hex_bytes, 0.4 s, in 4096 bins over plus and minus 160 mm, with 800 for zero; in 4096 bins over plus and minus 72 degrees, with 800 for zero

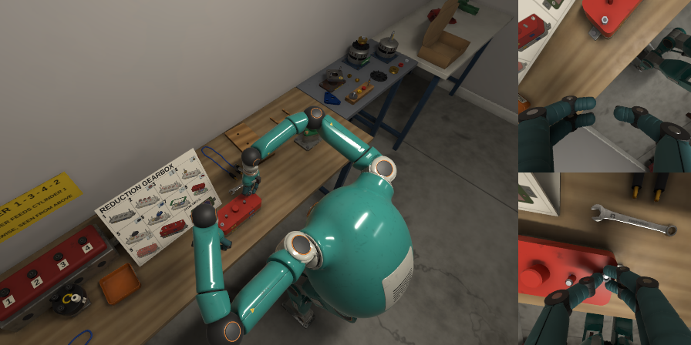R -14 1109 702, -1 100 -1, 55 2 83, 0, tips 0 -11 146, 12 6 147, -12 8 147. L -137 997 399, 0 100 0, 99 0 -11, 22, tips 0 20 130, 12 -19 131, -12 -19 131. Base. Camera 1195, 2 81 59, 100 -2 0

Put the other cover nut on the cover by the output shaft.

8128068057FB802D8FFFF800800800800800800800800800800800800800800800D37800800800800800800800800800800800800
